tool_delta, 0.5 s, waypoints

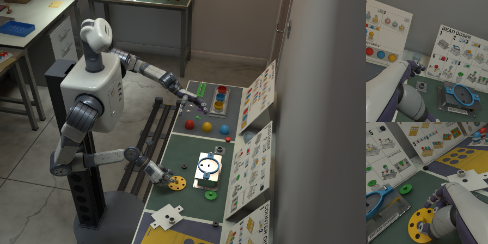R -29 1344 1193, 75 61 26, 32 0 -95, 18, tips 15 24 125, 15 70 125, 6 43 74, -10 40 66, -21 39 60. L 69 1192 1485, 14 59 -79, -98 0 -18, 96, tips 15 19 120, 21 -113 120, 4 -113 121, -13 -113 118, -28 -111 98. Base. Camera 1405, 1 64 77, 100 -2 0

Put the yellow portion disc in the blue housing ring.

R486500531501499500501t500500500i499500500m500500500r500500500l500500500 L500500500500500500500t500500500i500500500m500500500l500499500 B500500500
